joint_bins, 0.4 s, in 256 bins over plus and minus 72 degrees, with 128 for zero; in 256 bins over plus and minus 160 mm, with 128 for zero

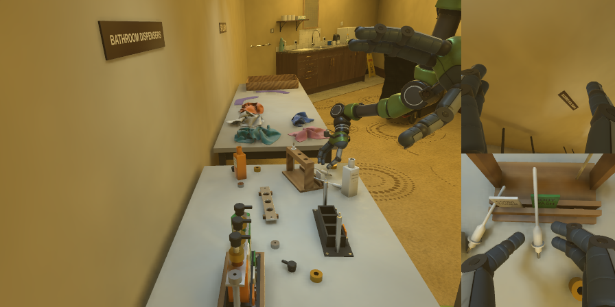R joints 49 3 71 36 -107 4, 412 -395 69, 49 21 -84, 43 -90 3, 34, tips 0 -26 145, 12 25 146, -12 25 146. L joints 35 2 141 -11 -86 -46, 512 494 571, 96 28 -8, -25 64 -73, 126, tips 0 75 145, 12 -74 147, -12 -74 147. Torso joints 838. Base. Camera 660 914 653, 12 -92 -37, -99 -10 -7

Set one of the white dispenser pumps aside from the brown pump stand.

128 131 115 127 136 122 69 128 128 128 128 128 128 128 128 128 128 128 128 128 128 128 255 128 128 128 128 128 128 128 128 128 128 128 128 128
